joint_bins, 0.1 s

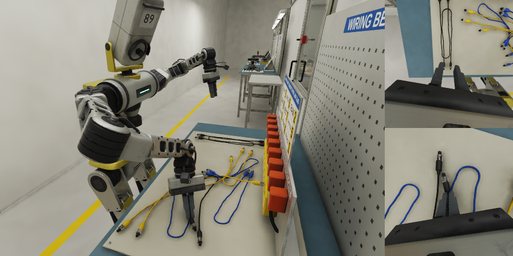R joints 93 48 -122 121 57 -81 138, 392 -265 16, 23 -35 -91, -84 -55 0, 3. L joints 147 86 -121 126 -76 99 -151, 331 340 261, 19 -4 -98, -21 -98 0, 24. Torso joints 443. Base. Camera 553 -764 530, -27 88 -38, 95 30 0

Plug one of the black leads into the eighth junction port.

128 128 128 128 128 128 128 56 128 128 128 128 128 128 128 56 128 128 128 128
